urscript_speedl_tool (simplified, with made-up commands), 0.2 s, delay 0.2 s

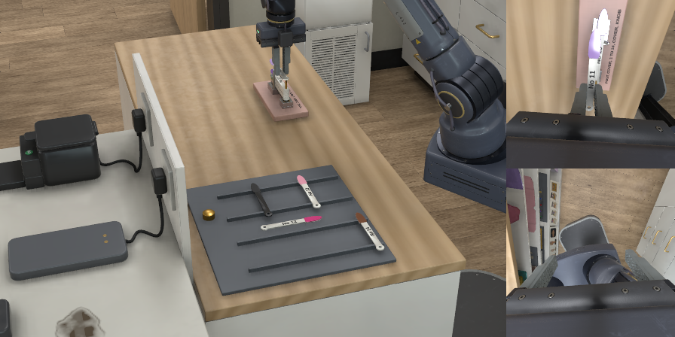R 533 719 1987, 0 100 0, 86 0 51, 110. L 47 881 1883, 0 100 0, 96 0 27, 11. Base. Camera 1000, -1 53 85, 100 2 0

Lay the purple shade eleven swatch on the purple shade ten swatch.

right: speedl(in_tool([0.000, 0.000, 0.000, 0.00, 0.00, 0.00]), a=5)
right: rq_move(0)
left: speedl(in_tool([0.017, 0.007, 0.015, 0.00, 0.00, 0.00]), a=5)
left: rq_move(235)
set_base([0.000, 0.000, 0.00])
